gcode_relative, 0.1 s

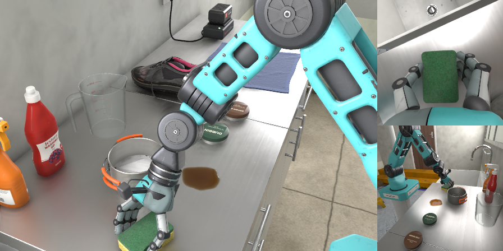R 486 96 29, 18 49 -85, 94 -34 0, 60, tips 0 -38 122, 19 36 123, 0 36 123, -19 37 124. Camera 213 484 619, 33 -75 -58, -92 -40 0

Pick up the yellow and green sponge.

G91 G1 X0.0 Y0.0 Z0.0 A0.0 B0.0 C0.0 S55.7
M100 (thumb) 0.0 -5.5 0.1
M100 (index) 0.0 1.1 -1.0
M100 (middle) 0.0 1.5 -1.0
